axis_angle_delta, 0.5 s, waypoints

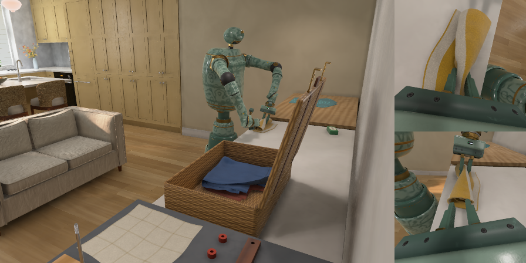R 359 -262 841, 0 92 -39, 97 9 23, 25. L 374 -75 820, -13 -37 -92, -99 -1 14, 18. Base. Camera 940 -2135 1405, -47 83 -30, 87 49 -1

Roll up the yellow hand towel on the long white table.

right position: 0.0 0.0 0.0; rotation: -0.32 0.29 0.90 0.2
left position: -0.3 0.1 0.4; rotation: -0.01 1.00 0.00 15.5; gripper: 1.5
base: 0.0 0.0 0.0
